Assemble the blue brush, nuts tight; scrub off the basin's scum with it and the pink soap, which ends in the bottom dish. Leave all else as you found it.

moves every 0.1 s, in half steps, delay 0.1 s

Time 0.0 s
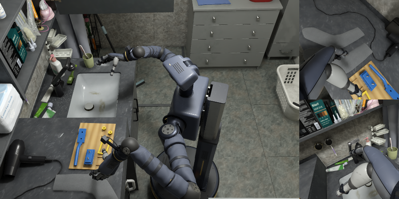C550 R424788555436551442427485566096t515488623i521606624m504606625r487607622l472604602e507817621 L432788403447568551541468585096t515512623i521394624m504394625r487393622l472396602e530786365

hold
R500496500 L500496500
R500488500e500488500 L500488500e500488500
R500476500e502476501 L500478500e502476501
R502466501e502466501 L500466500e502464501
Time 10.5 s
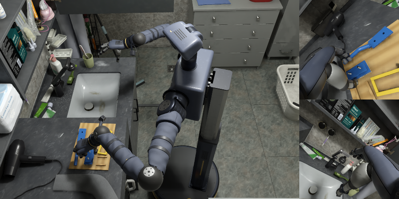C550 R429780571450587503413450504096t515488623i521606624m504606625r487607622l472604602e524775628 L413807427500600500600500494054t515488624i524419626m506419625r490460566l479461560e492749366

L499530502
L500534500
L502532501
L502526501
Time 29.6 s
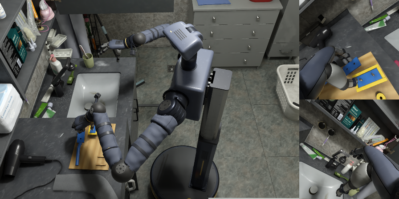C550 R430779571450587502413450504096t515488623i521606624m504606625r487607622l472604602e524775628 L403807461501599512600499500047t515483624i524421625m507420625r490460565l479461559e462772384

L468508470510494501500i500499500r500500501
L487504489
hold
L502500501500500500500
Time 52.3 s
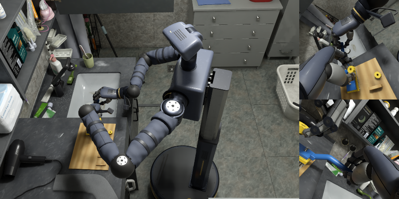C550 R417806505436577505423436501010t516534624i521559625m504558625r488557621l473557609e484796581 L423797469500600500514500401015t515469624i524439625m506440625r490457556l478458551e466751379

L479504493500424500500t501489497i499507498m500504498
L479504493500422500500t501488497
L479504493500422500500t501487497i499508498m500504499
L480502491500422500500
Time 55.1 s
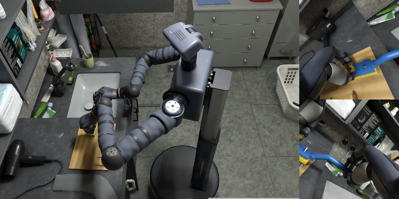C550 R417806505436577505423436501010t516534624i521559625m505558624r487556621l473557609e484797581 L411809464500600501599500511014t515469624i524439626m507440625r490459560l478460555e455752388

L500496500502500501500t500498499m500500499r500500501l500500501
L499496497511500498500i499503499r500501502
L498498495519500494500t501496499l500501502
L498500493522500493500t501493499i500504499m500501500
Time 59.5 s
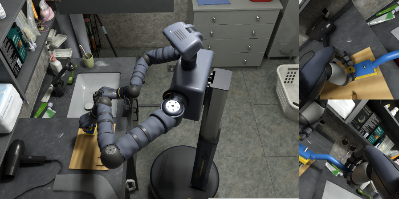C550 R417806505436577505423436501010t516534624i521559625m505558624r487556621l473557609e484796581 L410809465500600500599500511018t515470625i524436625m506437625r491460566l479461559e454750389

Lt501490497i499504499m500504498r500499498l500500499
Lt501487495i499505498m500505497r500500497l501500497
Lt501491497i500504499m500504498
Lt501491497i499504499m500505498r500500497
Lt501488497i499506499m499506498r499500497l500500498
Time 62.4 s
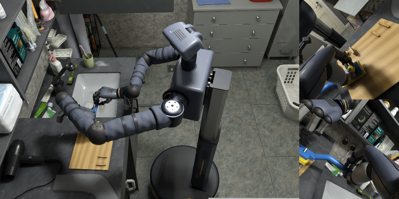C550 R417806505436577505423436501010t516534624i521559625m505558624r487556621l473557609e484796581 L410809465500600501405500532013t515467624i524438625m506439625r490457556l478458551e438750416

L501498496497568501500t500498500i500501500m500501500
Lt500501500i500499500m500499500
Lt500502500i500498500m500498500
Lt500502500i500497500m500497500
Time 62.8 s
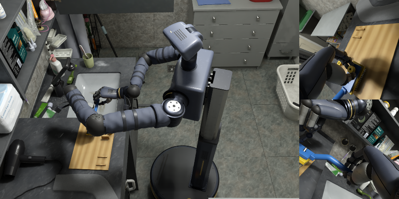C550 R417806505436577505423436501010t516534624i522559625m505558624r487556621l473557609e484796581 L411808465500600501426500567016t515469625i524437625m506438625r490457556l478458551e436743422

hold
R501500503 Li500499500
Lt500502500i500501500m500498500r500501502l500501501
L500498500500490500500i500501500
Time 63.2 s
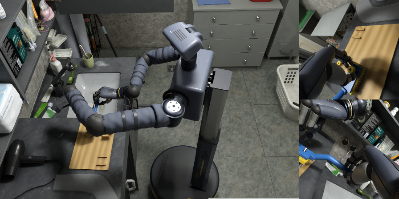C550 R417806505436577505423436501010t516534624i522559625m505558624r487556621l473557609e484796581 L410808464500600500426500567020t515470625i524435625m506436626r490457556l478458551e436743422

L500494500500446500500
L500492500500402500500i500499500r500500502l501501505e507506473
L498494499500384500500r500502506l501500504e516506455
L501498498500380500500l501501503
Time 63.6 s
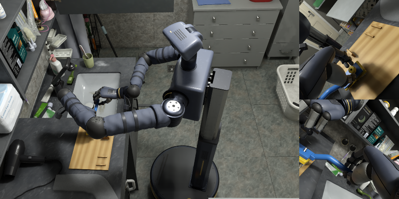C550 R417806505436577505423436501010t516534624i522559625m505558624r487556621l473557609e484796581 L410807465500600500403500526022t515472625i524435625m506434626r490458559l478460554e437744420

L503498499501378498500r500500504l500500502e533508423
L501498498503378499500r500500502
L500498500502380501500r500500502l500500502e553498410
L502500501502380501500r500500502
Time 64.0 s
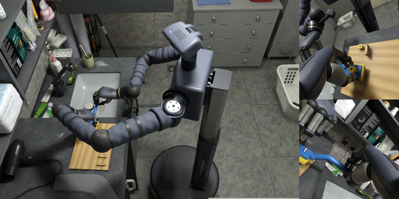C550 R417806505436577505423436501010t516534624i522559625m505558624r487556621l473557609e484796581 L410807464500600500419500441022t515472624i524435625m506434626r490459564l478460557e443746405

L502498501502378501500r500500502l500500502
L502498501502382501500e572496421
L502498501502396501500l501500501
L502498501502410501500
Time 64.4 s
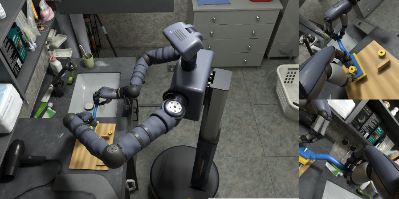C550 R417806505436577505423436500010t516534624i522559625m505558624r487556621l473557609e484796581 L410807464500600499492499400022t515472624i524435625m506434626r490460566l478460559e457745387

L501500503502418501500l501501501
L501500503502422501500
Ri499492497 L501498503500426500500
Rt501515495 L501498503500430500500e506512494
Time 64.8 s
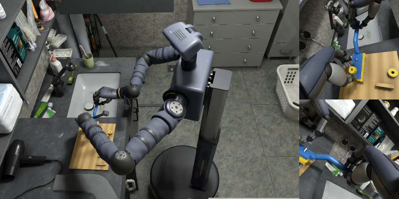C550 R417806505436577505423436501010t516534624i522559625m505558624r487556621l473557609e484796581 L410807465500600500550500413022t515472624i524435625m506434626r490460566l479461560e465745379

L500500500500426500500e498522499
Rm499495498 L500502500500422500500e487528508
L497500501500418500500e473530518
L497504501500408500500e454536535
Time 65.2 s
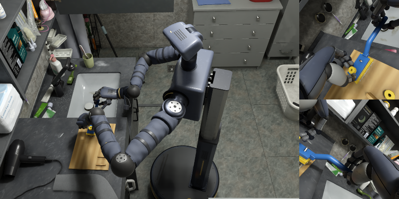C550 R417806505436577505423436500010t516534624i521559625m504558624r487556621l473557609e484796581 L411807465500600500588500452022t515472624i524435625m506434626r490460566l479461560e465748379

L499510502498396499500t500498500i500501500m500502500
L499508502499420502500t500495500i500504500m500506500
L499502502499464502500
L500500500498492499500i500504500
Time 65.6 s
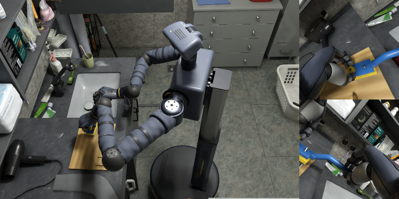C550 R416806505436577505423436501010t516534624i521559625m503558624r487556621l473557609e484795581 L410809465499600501599501510017t515469625i524437625m506437626r490460566l479461560e456753388

Lt500495498i500501499m500502498r500500499l500500499
Lt501488496i499503498m500504497r500500497l500500497
Rt500515496 Lt501487495i499504498m500505497l501500497
Lt501487496i499505499r500500497
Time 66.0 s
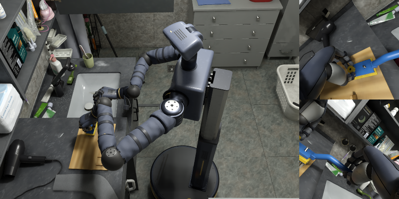C550 R417806504436577505423436500010t516534624i521559625m503558624r487556621l473557609e484795581 L410809465500600500599500511014t515467624i524437625m506438625r490460564l479461558e455753389

Lt502483495i499509498m499509497r500500497l501499497
Lt502482494i498510497m499510496
Lt502483494i498509497m499509496r500500497
Lt501488496i499507498m500507497r500500497l500500498
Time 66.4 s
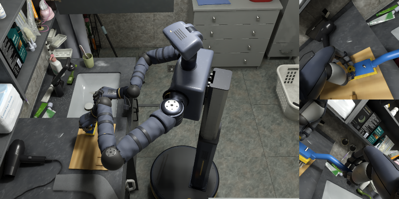C550 R417806505436577505423436501010t516534625i521559625m503558624r487555621l473557609e484795581 L410809465500600500599500511013t515466624i524438625m506439625r490460561l479460555e454753389

Lt501489497i499506499m500506498l500500498
L502500501500532500500r500499497l500500498
L502500501500578500500t500490497i499505498m500505498l500499498
L503500497500600500500i499505498
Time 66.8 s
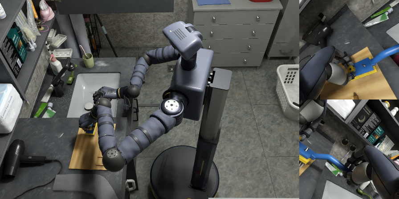C550 R416806505436577505423436501010t516534625i521559625m503558624r487555621l473557609e484795581 L410809465500600500600500495013t516467624i524438625m506439625r490459558l479460552e456753387

Rt499515495r500500501e498500499 L501500496502594501500r500499499e551494458
L501498498502586501500t499488496i499506498m500505498l500499499
L499498502502582501500r500499499
Rr500498499 L499498502502580501500t499487496m500506498r499499499
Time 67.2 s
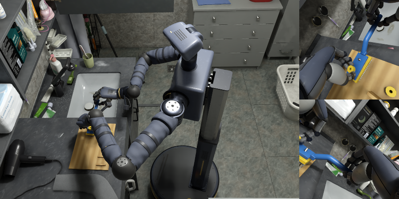C550 R417806504436577505423436500010t515534625i521559625m503558624r487556622l473557609e484795581 L411809464500600499574499433013t516467624i524438625m506439625r490458557l478459551e466753378

L498500499502578501500
L500498500502580501500r500499499
Re499500502 L500500500502584501500e468498525
L499500502500588500500
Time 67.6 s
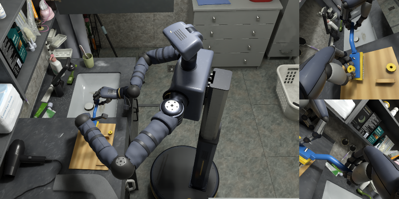C550 R417806505436577505423436501010t515534625i521559625m503558624r487555621l473557609e484795581 L411809464500600500525500403013t516466624i524438625m506439625r490457556l478458551e465754379

L499498502500598500500t498488496
L501500503500612500500t498490497m500505498e433506565
L502500501500620500500t498489496
L502500501500620500500e432500586
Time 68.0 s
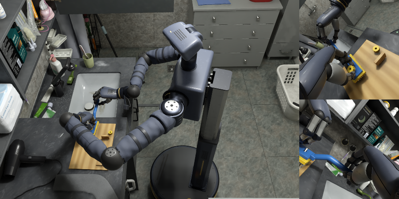C550 R417806505436577505423436501010t515534625i521559625m503558624r487555621l473557609e484795581 L410809465500600500452500412013t515466624i524438625m506439625r490457556l478458551e454754389

L500500500500620500500
L500498500497622501500t499487496m500506497e447496590
L502500501497622501500t500486496i499507498m500507497e458486585
L500500500497622501500e466460579
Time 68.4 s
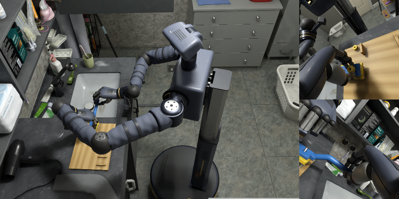C550 R417806505436577505423436501010t515534625i521559625m503558624r487555621l473557609e484795581 L410809465500600501402500482013t515466624i524438625m506439625r490457556l478458551e441754407

L500500500497622501500t500486495e479442565
L501498498497618503500t500488496i499506498m500506497e487446550
L501498498497580501500t500495498i499502499m500503499
L499498497497534501500t500501500i500499500m500499500
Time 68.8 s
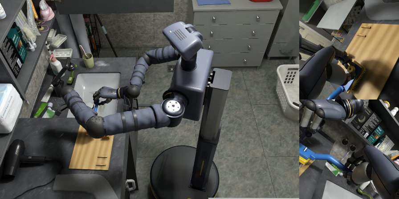C550 R417806505436577505423436501009t515534625i521559625m503558624r487555621l473557609e484795581 L411809465500600501422500562013t515467624i524438625m506439625r490457556l478458551e437745421

Lt500502500i500498500m500498500
Lt500502500i500497500m500496500
hold
L502498501500496500500i500500501
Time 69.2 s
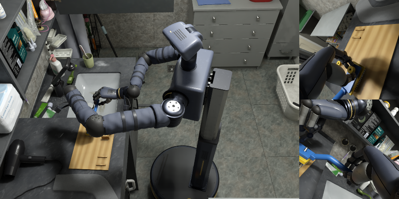C550 R416806504436577505423436501009t515534625i521559625m503558624r487555621l473557609e484795581 L410809464500600500426500567019t515470624i524436625m506436625r490457556l478458551e436744422

L502496501500460500500i500501500e503500492
L502492501500414500500
L501492498500386500500e512510460
L499496497501380498500e522506442
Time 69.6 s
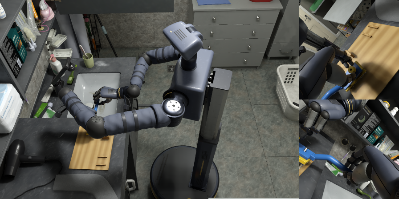C550 R417806505436577505423436501009t515534625i521559625m503558624r487555621l473557609e484795581 L411807465500600500405500532019t515470624i524436625m506435625r490457556l478458551e437744420

L501498498502380501500t500502500i500499500r500502504l500501504
L502498501502378501500r500501504l500501503
L502498501502378501500e551506408
L500500500502380501500r500500503l500500503
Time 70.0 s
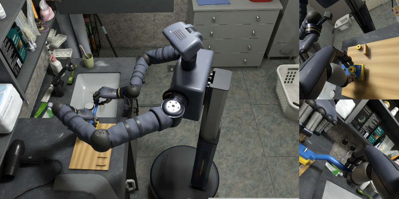C550 R417806505436577505423436501009t515534625i521559625m503558624r487555621l473557609e484795581 L410807464500600499415499447021t515471624i524435625m506435625r490459559l478459553e443746406

L500500500502380501500i500499500r500500504e570498410
L502498501502380501500l501501504
L501496503502390501500e565490436
L501498503502406501500r500500502l501501503
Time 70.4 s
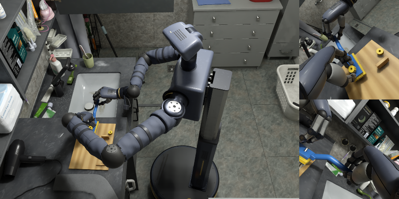C550 R417806505436577505423436501009t515534625i521559625m503558624r487555621l473557609e484795581 L410808464500600499486499401022t515472624i524435625m506435625r490459563l478460557e456746388

L501498503502416501500l500500501e542488466
L501500503502422501500l500500501
L501498503502426501500r500501501
L502500501500428500500e512512489
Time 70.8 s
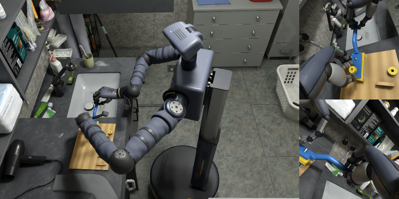C550 R417806505436577505423436501009t515534625i521559625m503558624r487555621l473557609e484795581 L410807465500600500546500411022t515472624i524434625m506435625r490459565l479460559e465744380

L501500503500428500500e501526496
L500500500500424500500r500500501e493526502
L497498501500420500500r500500501e478526514
L497502501500412500500e460534530
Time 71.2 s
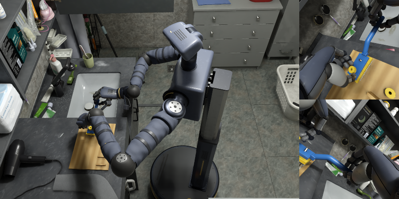C550 R417806505436577505423436501009t515534625i521559625m503558624r487555621l473557609e484795581 L411807464500600500585500448022t515472624i524434625m506435625r490459566l479460559e466748379

L499510502498398499500
L499510502499408502500t500496500i500503500m500505500
L499504502499450502500
hold
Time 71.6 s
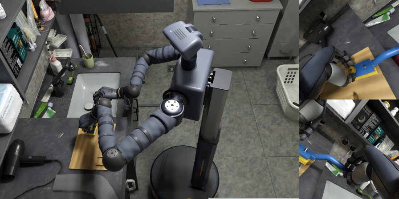C550 R417806505436577505423436501009t515534625i521559625m503558624r487555621l473557609e484795581 L410809465499600501600501509019t515470624i524436625m506437625r490460566l479460559e456752387

L501500498498498499500t500501500i500503500
Lt500496499i499501500m500502499
Lt501484495i499506498m500508496r500500497l500500498
Ri500493498m501495498r500499500 Lt503473489i498510496m500512494
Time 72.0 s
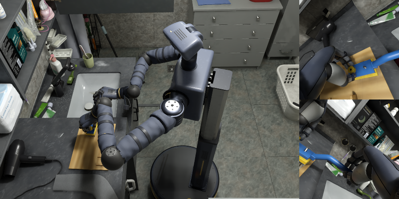C550 R417806504436577505423436501009t515534625i521559625m503558624r487555621l473557609e484795581 L410809465499600500599500512016t515469624i524438625m506439625r490460566l479460559e454752389

Lt503474490i498511496l501500497
Lt503476491m499512495r500500497
Rt500517494i500491497m501493497l500499500 Lt502478492l501499498
Lt502479492r500500497l500500498
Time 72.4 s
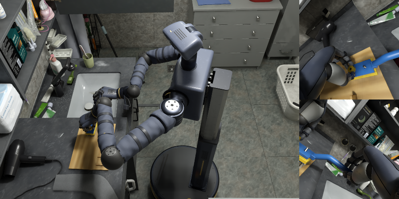C550 R417806505436577505423436501009t515534625i521559625m504558624r487555621l473557609e484795581 L410809465500600500599500512012t515466623i523438625m506440625r490460562l479460556e454752389

Lt502481493i499510497m500510496r500500497l500500498
Lt502483494i499509497m500509496l500500498
L500500500500522500500t502485495i499508498m500508497r500500497l500499498
L500500500501566498500t501486495i499507498l500499498
